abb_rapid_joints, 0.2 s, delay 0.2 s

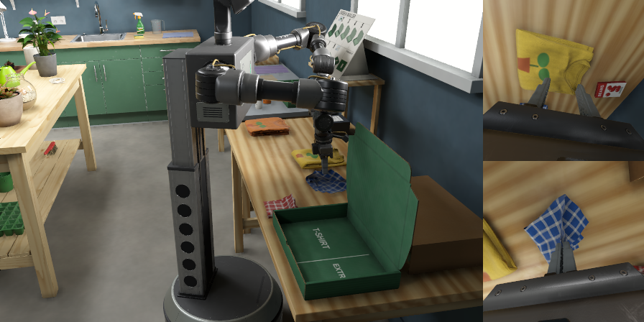R joints 88 3 -109 103 -71 -12 -3, 442 -26 894, 8 3 -100, 21 -98 -1, 2. L joints 101 45 -119 129 -61 -12 99, 422 264 951, 10 -11 -99, 94 34 6, 50. Torso joints 797. Base. Camera 459 -1657 1658, -19 89 -41, 98 20 -2
T_ROB_R: MoveAbsJ [87.5,3.2,-109.4,103.2,-70.7,-11.7,-3.0], vmax, fine, tool0;
T_ROB_R: g_MoveTo 2.1;
T_ROB_L: MoveAbsJ [100.7,45.0,-118.8,129.1,-61.5,-11.6,99.4], vmax, fine, tool0;
T_ROB_L: g_MoveTo 49.9;
Set_torso [797.2];
Set_base [0.0,0.0,0.0];

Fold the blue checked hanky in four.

T_ROB_R: MoveAbsJ [91.3,-1.2,-112.2,107.9,-68.3,-12.2,-0.7], vmax, fine, tool0;
T_ROB_R: g_MoveTo 0.0;
T_ROB_L: MoveAbsJ [100.7,44.9,-118.8,129.1,-61.5,-11.6,99.5], vmax, fine, tool0;
Set_base [-0.2,0.0,0.0];
